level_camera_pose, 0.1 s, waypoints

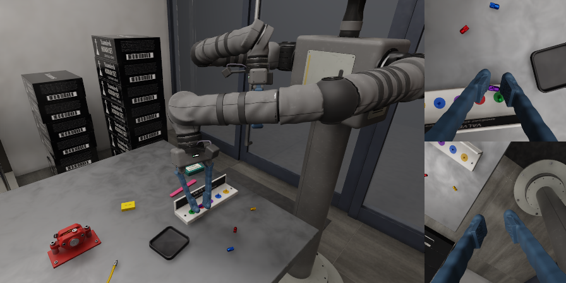R 144 281 727, 5 98 -19, 7 18 98, 26. L -24 437 519, 16 95 -26, -88 2 -48, 15. Camera 492, 1 43 90, 100 -1 0
R536570432505598481507518598026 L494609380516595474412502452015

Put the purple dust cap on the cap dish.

R535575426506597477523521595025 L489609374508595471404500472012
